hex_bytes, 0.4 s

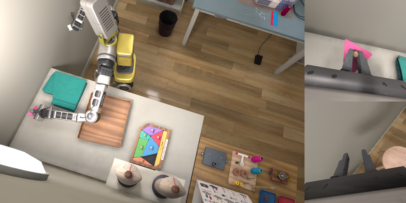R -507 1534 1206, -37 72 59, 84 -1 54, 33. L -691 1560 449, -76 61 22, 29 0 96, 13. Base. Camera 1648, 10 94 34, 99 -10 0

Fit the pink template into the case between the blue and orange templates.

800800800800800800B2388583D7887DE7F77FEFFF800800800
